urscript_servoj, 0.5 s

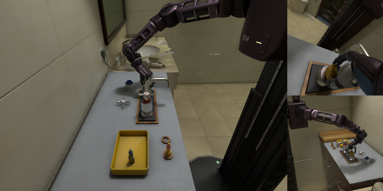R joints 81 42 -122 61 -47 79 40, 438 -273 909, 0 1 -100, -81 59 0, 46, tips 12 10 105, 20 69 106, 6 69 105, -8 34 54, -18 33 48. Torso joints 783. Base. Camera 503 477 1321, -5 -84 -54, -100 8 -3
servoj([1.4058, 0.7376, -2.1299, 1.0650, -0.8170, 1.3807, 0.6976])
rq_move(108)
set_thumb([0.012, 0.010, 0.105])
set_index([0.020, 0.069, 0.106])
set_middle([0.006, 0.069, 0.105])
set_ring([-0.008, 0.034, 0.054])
set_little([-0.018, 0.033, 0.048])
set_torso([0.783])
set_base([0.000, 0.000, 0.0000])

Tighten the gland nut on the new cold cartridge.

servoj([1.5916, 0.4981, -2.4875, 1.2631, -1.1162, 1.3721, 0.0786])
rq_move(107)
set_index([0.020, 0.070, 0.106])
set_middle([0.005, 0.070, 0.105])
set_ring([-0.008, 0.034, 0.055])
set_little([-0.018, 0.032, 0.049])
set_torso([0.782])
set_base([0.000, 0.000, 0.0002])
